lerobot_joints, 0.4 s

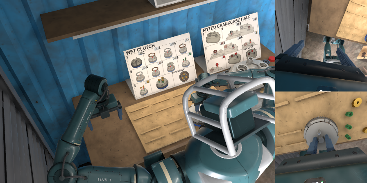R joints 91 50 -95 117 -91 86 -112, 397 -185 85, 0 -1 -100, 0 -100 1, 26. L joints 136 68 -98 110 -60 115 -131, 336 319 338, 0 -1 -100, 0 -100 1, 110. Torso joints 386. Base. Camera -271 389 1126, 65 -23 -73, -39 -92 -6
{"right_j1.pos": 91.4, "right_j2.pos": 49.8, "right_j3.pos": -95.2, "right_j4.pos": 117.5, "right_j5.pos": -91.0, "right_j6.pos": 86.4, "right_j7.pos": -112.1, "right_grip.pos": 23, "left_j1.pos": 135.7, "left_j2.pos": 67.8, "left_j3.pos": -97.6, "left_j4.pos": 110.5, "left_j5.pos": -59.8, "left_j6.pos": 115.3, "left_j7.pos": -131.4, "left_grip.pos": 100, "t1.pos": 386.1, "forward.pos": 0.0, "left.pos": 0.0, "turn_left.pos": 0.0}

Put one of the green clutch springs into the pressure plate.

{"right_j1.pos": 93.1, "right_j2.pos": 49.9, "right_j3.pos": -93.7, "right_j4.pos": 117.6, "right_j5.pos": -88.7, "right_j6.pos": 88.4, "right_j7.pos": -112.1, "right_grip.pos": 23, "left_j1.pos": 135.7, "left_j2.pos": 67.9, "left_j3.pos": -97.5, "left_j4.pos": 110.5, "left_j5.pos": -59.8, "left_j6.pos": 115.4, "left_j7.pos": -131.4, "left_grip.pos": 100, "t1.pos": 386.1, "forward.pos": 0.0, "left.pos": 0.0, "turn_left.pos": 0.0}
